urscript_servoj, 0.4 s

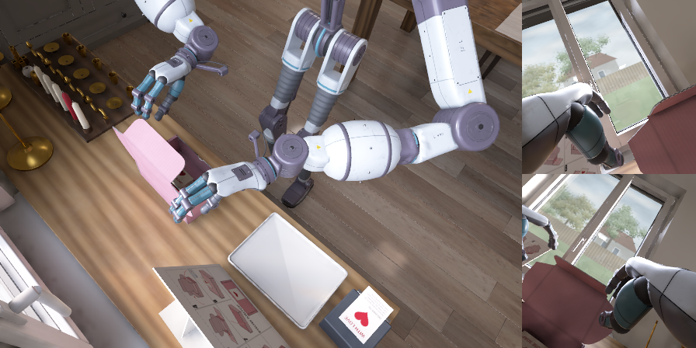R joints 88 43 -123 123 -33 -82 118, 634 -73 984, 74 12 -66, 65 9 75, 42, tips 21 27 153, 30 89 154, 6 90 154. L joints 32 50 -41 107 -29 -26 89, 751 223 988, 71 -25 -66, -67 4 -74, 86, tips 21 -4 153, 30 -108 155, 6 -112 154. Torso joints 552. Camera 956 563 1720, -44 -34 -83, -68 73 6
servoj([1.5433, 0.7439, -2.1470, 2.1458, -0.5725, -1.4236, 2.0537]) # right
rq_move(164) # right
set_thumb([0.021, 0.027, 0.153]) # right
set_index([0.030, 0.089, 0.154]) # right
set_middle([0.006, 0.090, 0.154]) # right
servoj([0.5577, 0.8679, -0.7117, 1.8753, -0.5034, -0.4620, 1.5454]) # left
rq_move(71) # left
set_thumb([0.021, -0.004, 0.153]) # left
set_index([0.030, -0.108, 0.155]) # left
set_middle([0.006, -0.112, 0.154]) # left
set_torso([0.552])

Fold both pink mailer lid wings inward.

servoj([1.5974, 0.8807, -2.1683, 2.0246, -0.6892, -1.1100, 2.2145]) # right
rq_move(160) # right
set_thumb([0.021, 0.025, 0.153]) # right
set_index([0.030, 0.089, 0.155]) # right
set_middle([0.006, 0.091, 0.154]) # right
servoj([0.5632, 0.8563, -0.7142, 1.8619, -0.5083, -0.4591, 1.5429]) # left
rq_move(138) # left
set_thumb([0.021, -0.020, 0.153]) # left
set_index([0.030, -0.093, 0.155]) # left
set_middle([0.006, -0.094, 0.154]) # left
